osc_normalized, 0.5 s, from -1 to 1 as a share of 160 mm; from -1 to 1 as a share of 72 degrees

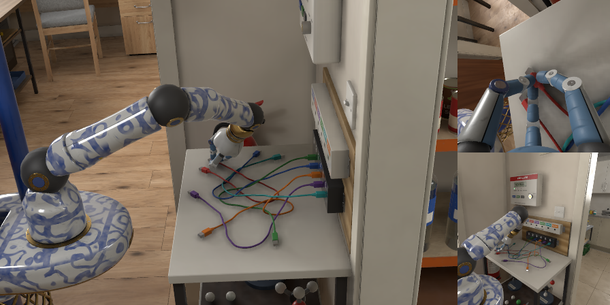R 438 368 882, -45 47 -76, 54 -54 -65, 6, tips 0 -6 145, 13 6 146, -12 5 146. Base. Camera 553 -1216 1763, -4 88 -48, 100 1 -6

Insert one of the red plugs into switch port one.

[0.001, 0.000, 0.159, 0.000, 0.000, 0.000, 1.00, 0.000, 0.000, 0.000, -0.008, 0.000, -0.001, 0.000, 0.000, -0.006, 0.000, 0.000, 0.000]
